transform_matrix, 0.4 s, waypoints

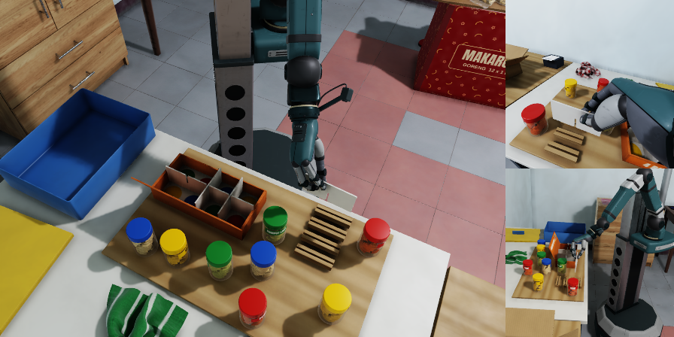R 47 -594 939, 39 -39 -83, -62 -78 8, 0, tips 15 39 124, 22 52 125, 4 52 125. Base. Camera -155 -1076 1632, 7 61 -79, 99 -11 0
matrix: 0.683 -0.618 0.389 0.047 -0.486 -0.782 -0.390 -0.594 0.545 0.077 -0.835 0.939; gripper: 0.000; thumb: 0.015 0.039 0.124; index: 0.022 0.052 0.125; middle: 0.004 0.052 0.125
base: 0.000 0.000 0.000

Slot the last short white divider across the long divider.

matrix: 0.654 -0.661 0.368 0.012 -0.524 -0.746 -0.410 -0.606 0.546 0.075 -0.835 0.955; thumb: 0.016 0.049 0.121; index: 0.021 0.046 0.123; middle: 0.004 0.049 0.124
base: 0.000 0.000 -0.001
